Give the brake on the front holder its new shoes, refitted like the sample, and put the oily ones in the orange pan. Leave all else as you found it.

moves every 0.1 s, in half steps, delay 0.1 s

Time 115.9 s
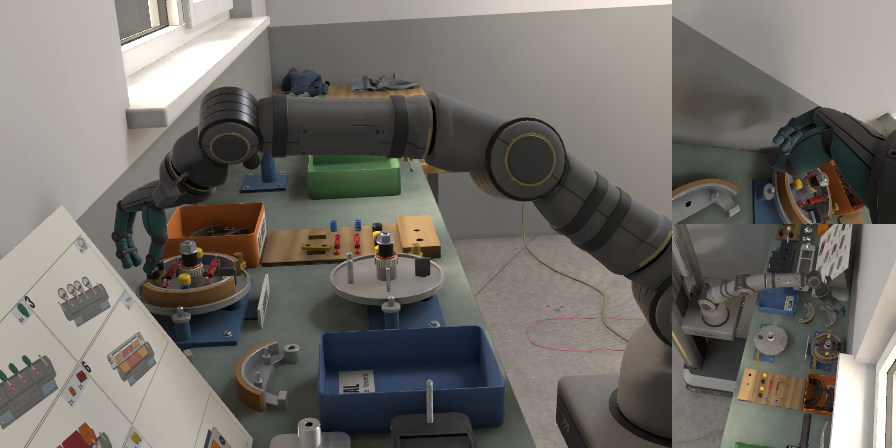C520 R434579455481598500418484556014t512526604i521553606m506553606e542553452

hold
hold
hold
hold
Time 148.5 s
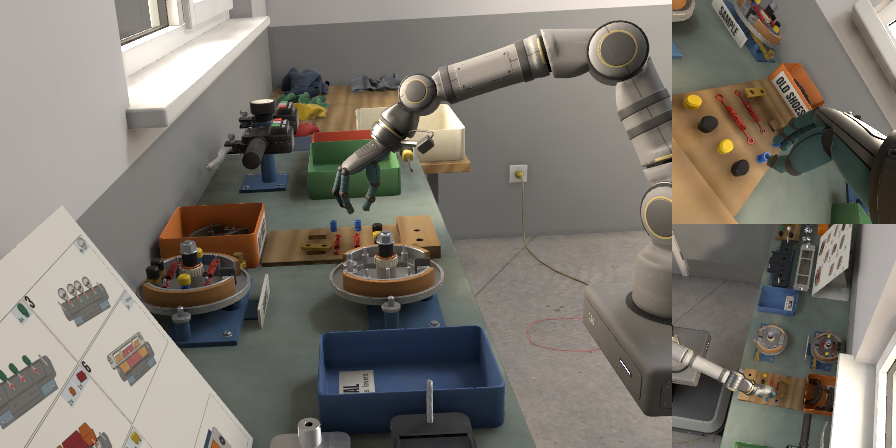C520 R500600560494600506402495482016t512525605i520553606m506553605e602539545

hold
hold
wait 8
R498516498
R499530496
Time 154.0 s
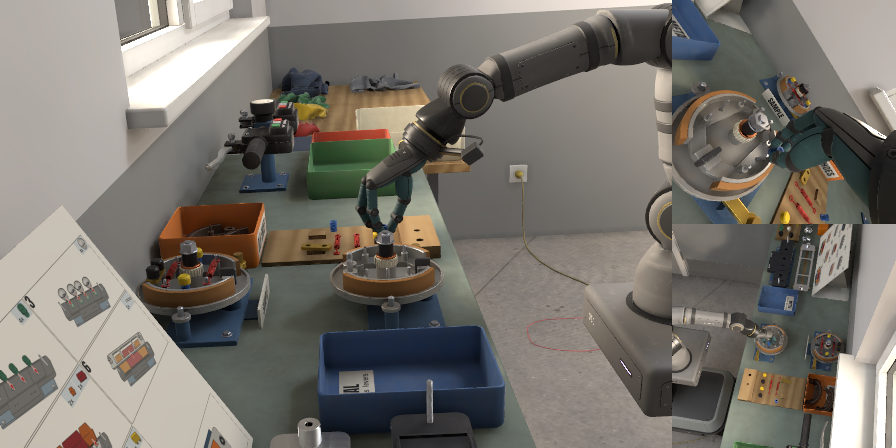C520 R508588501492599506402493483006t512530605i520546605m505550606e613530519

R498512502502502498500
R498514502
R500514502
R500512500
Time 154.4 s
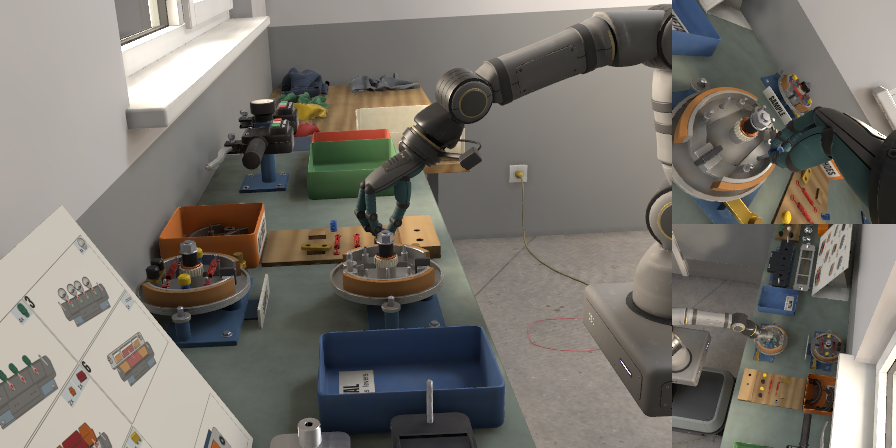C520 R508590501493599507402494483006t512530605i520546605m505550606e612531520

R500512500
R498514500
R498514502t499505498i499500500m500496498
R500512502
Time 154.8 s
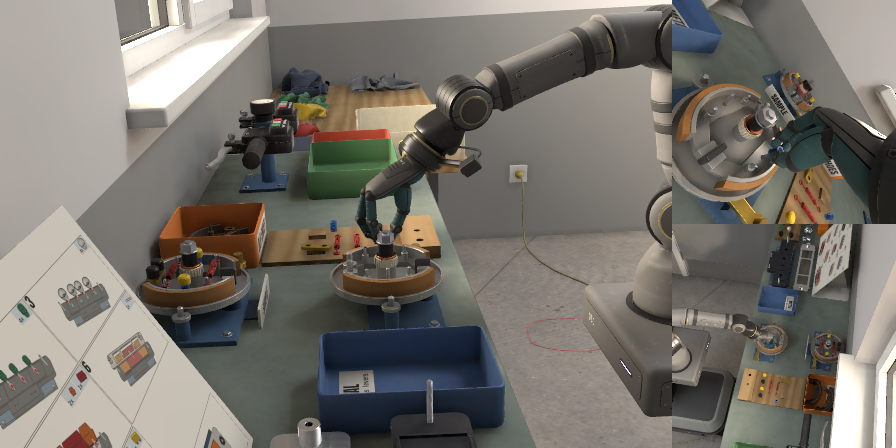C520 R508592501493599508402494483005t512530605i520546605m505550606e612531520

R500512502
R500514502
R500514502
R500512502
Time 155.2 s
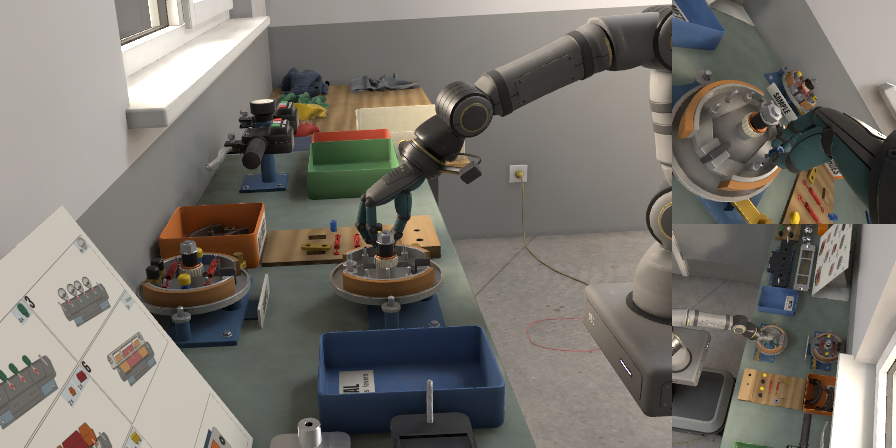C520 R508595501493599507402494483006t512530604i520546605m505549605e611531520

R498508502
hold
hold
hold
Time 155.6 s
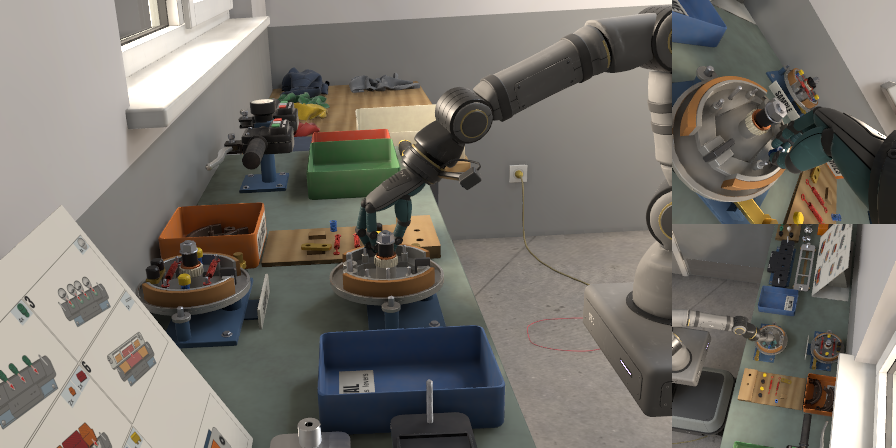C520 R508596501493599507402494484006t512530604i520546605m505549605e610531521

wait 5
Rt500503499m500498499
Rt500501500m500499500
Rt500499500i500501500m500501500
Rt500498500i500502500m500502500
Rt500498500i500503500m500503500
R500500502t500497500i500504500m500504500
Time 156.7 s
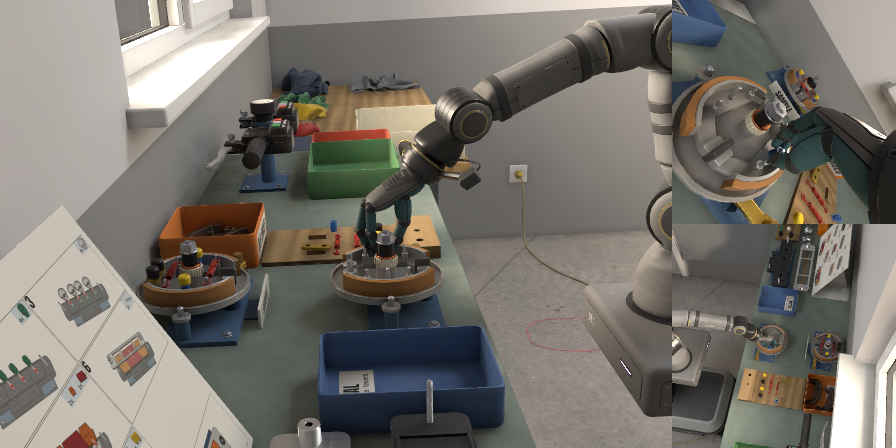C520 R508596501493599507402494484009t512528605i520547605m506550605e610531521

Rt500497500i500504500m500505500
Rt500499500
hold
hold
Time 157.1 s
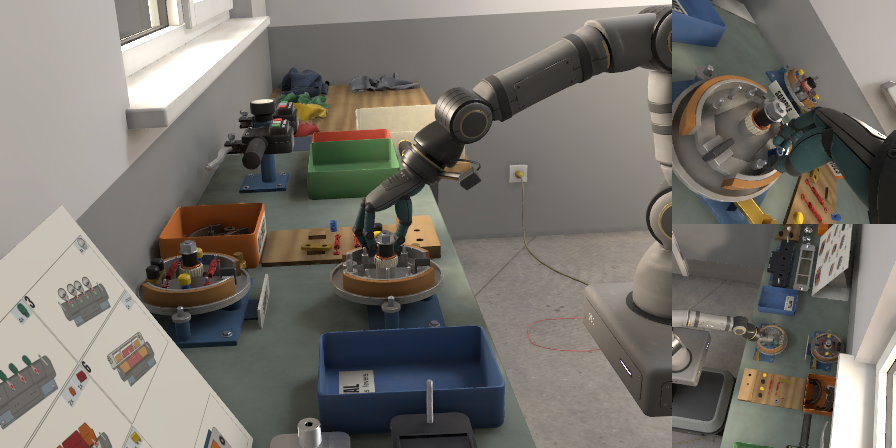C520 R508596501493599507402494484016t512525605i520551605m505555605e611531521

R500492502
R500476502
R494468519498504500500
R483470551494510499500i500502500m500499500
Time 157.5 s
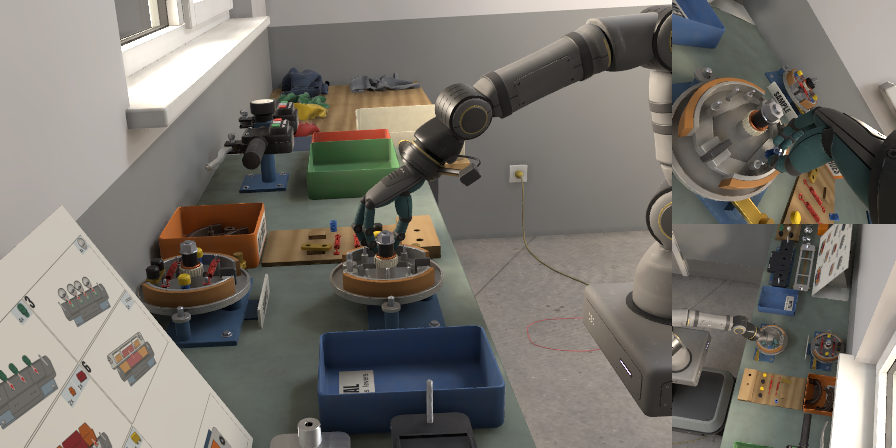C520 R508594501493599507402494484016t512525605i520552605m505556605e611531520

R472482588490518498500m500498500
R465494613488522497500
R462504625488526499500t501499500
R461512631488526499500e467514550
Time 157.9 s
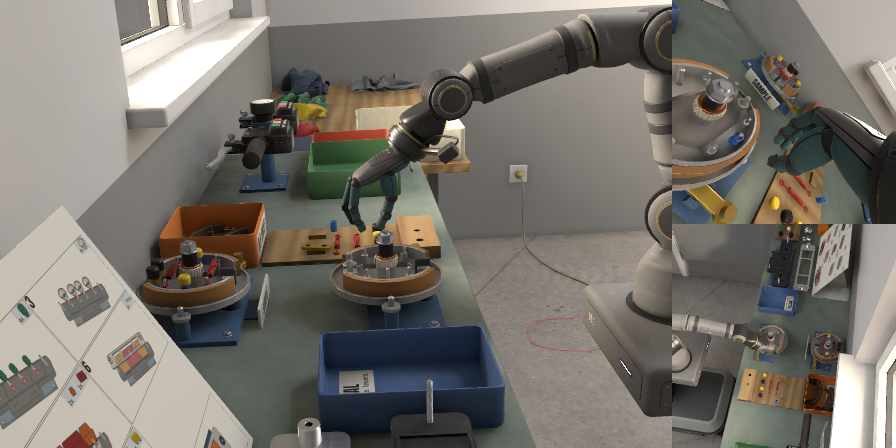C520 R503591516495600503400495494016t512525605i520554605m505554605e609531523

R461516631485526501500
R461518631485526501500
R462520627487526501500
R464524627487526501500
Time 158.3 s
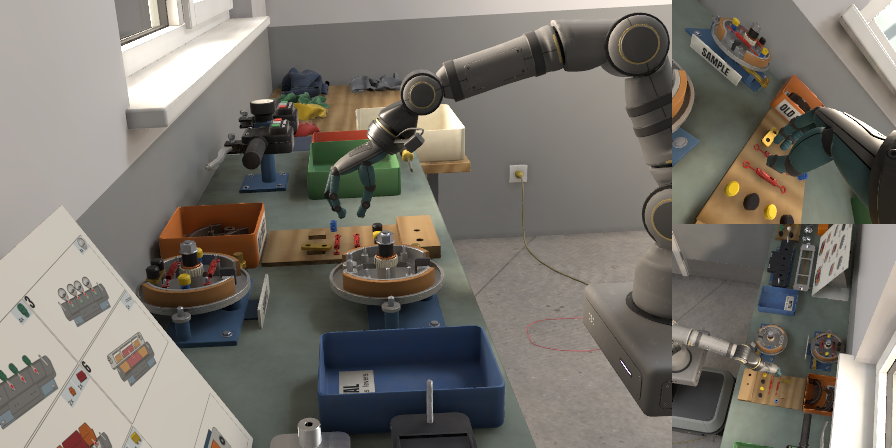C520 R496594538494600495401495511017t513524605i520554605m505554605e603534532

R466526616489524502500
R472526598491522502500
R478524571493516503500
R486520544495510503500
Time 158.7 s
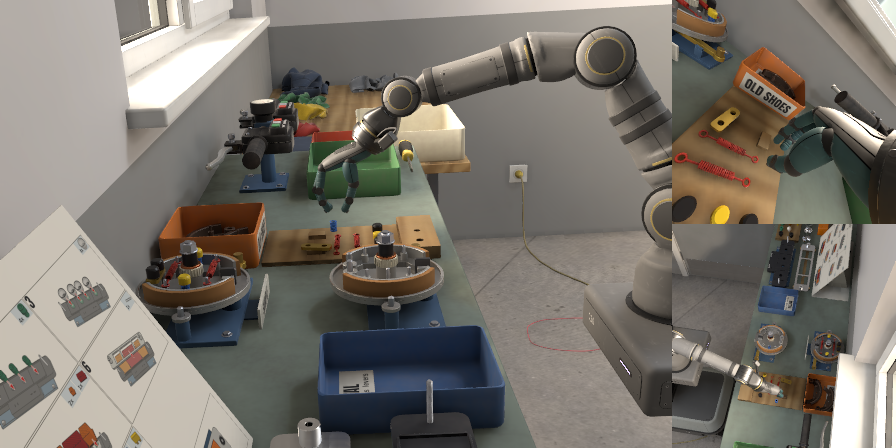C520 R490598557493599489403496525017t513524605i520554605m505554605e596540541

R492516525
hold
hold
hold
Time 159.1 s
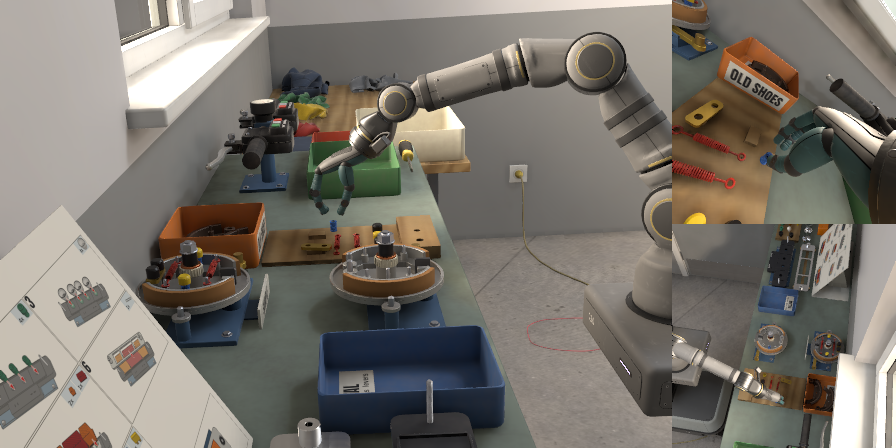C520 R489601562491599488404495528017t513524605i520554605m505554605e593542544

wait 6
R500498498
hold
hold
R500500500
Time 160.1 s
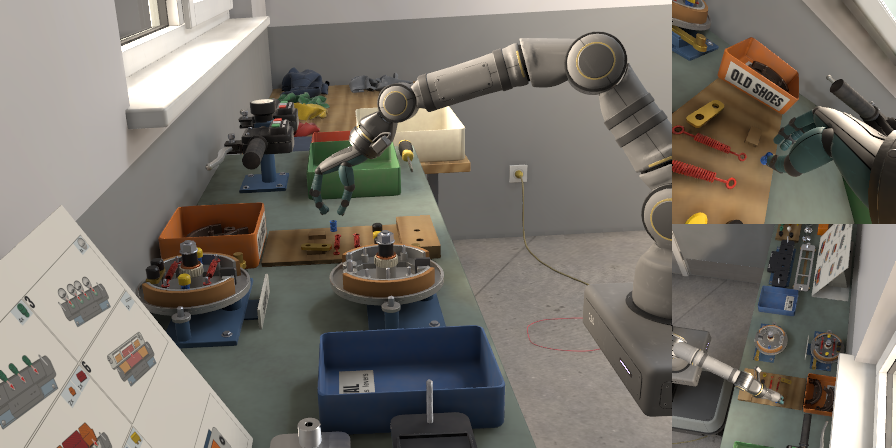C520 R489601561491599488404495528017t513524605i520554605m505554605e594542543

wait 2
R500514500
R500526500
R500532500
R502528500
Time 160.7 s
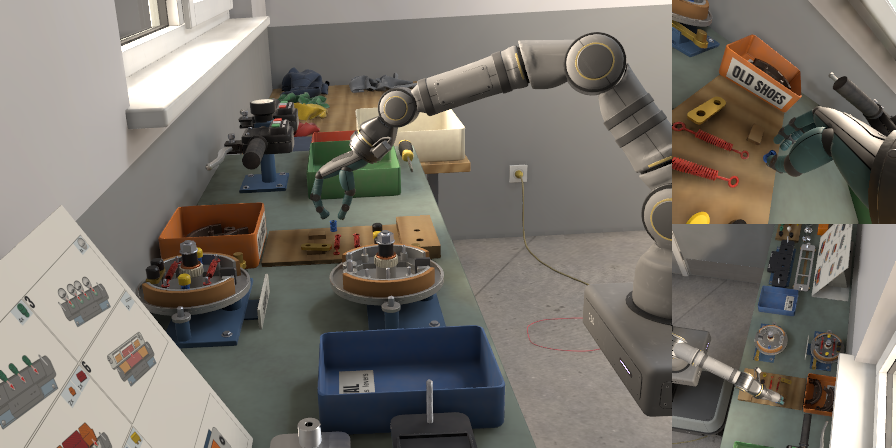C520 R489604561491599488404495528017t513524605i520554605m505554605e593542544

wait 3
R500500500
hold
hold
Rt500505500i500495500m500495500
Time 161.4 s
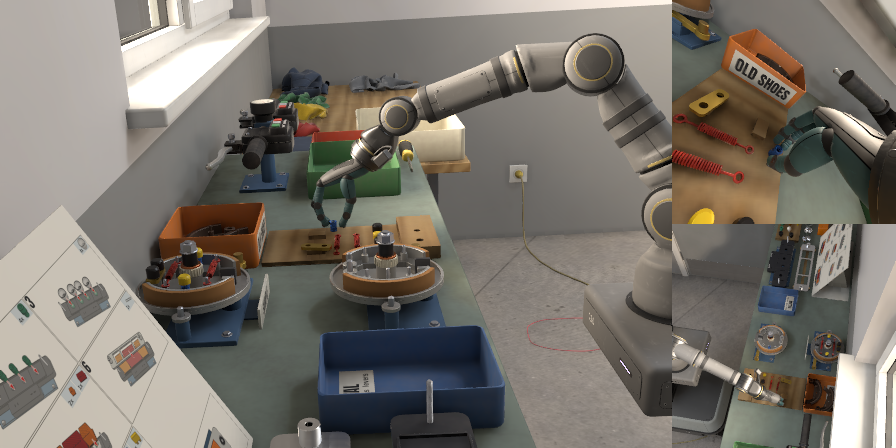C520 R489607561491599488404495528017t513524605i520554605m505554605e593543544

hold
Rt500505500i500494500m500495500
Rt500505500i500494500m500495500
Rt500501500i500494500m500495500
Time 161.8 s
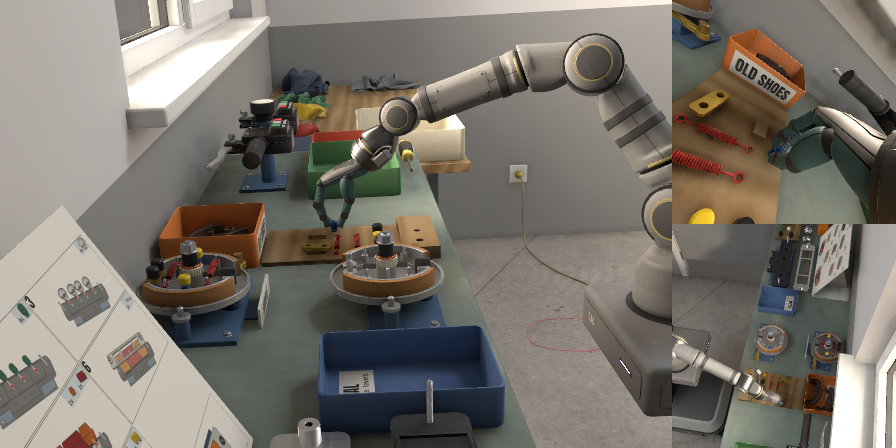C520 R489607561491599488404495528008t513528605i520549606m505549605e593543544

Rt500503499i500498499m500499499
Rt501508497i499497498m500498498
Rt501510497i499499498
R500494500i499496499m500497499
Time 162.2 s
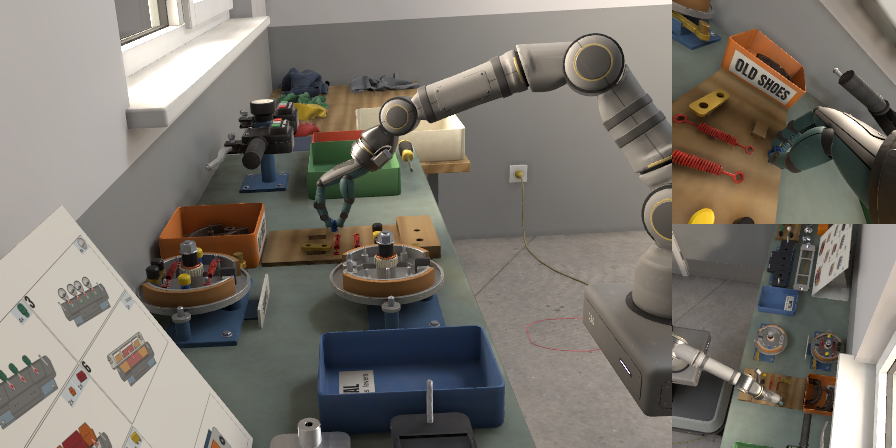C520 R489607561491599488404495528006t513529605i520547606m506548605e593543544

R500486500m499496499
R501470488
R506456464i499495498
R514444436
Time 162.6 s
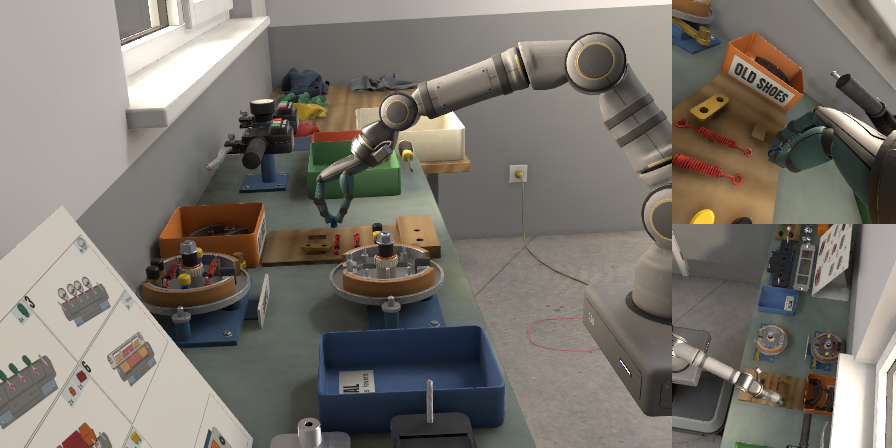C520 R489604560491599488404495528005t513530604i520547606m505548605e593542544

R520438410
R523440395
R525442387
R526446383498500500500
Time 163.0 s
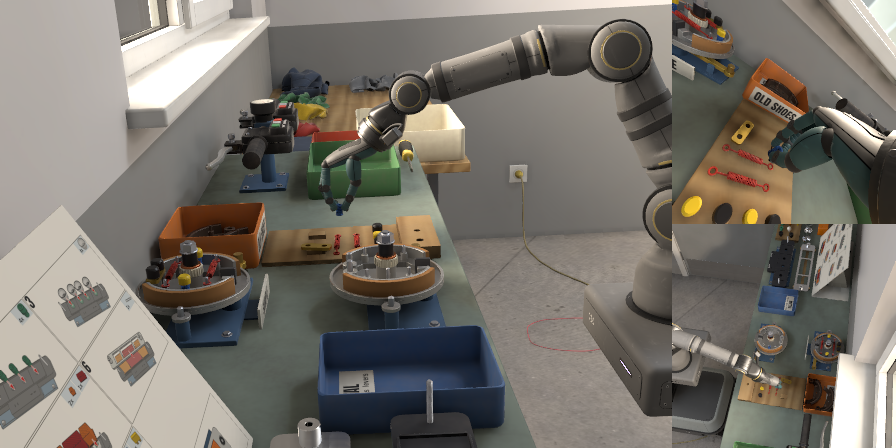C520 R493593545491599488404495528005t513530604i520547606m505547605e598537535

R526448381
R526452381
R527456379
R527460379498500500500
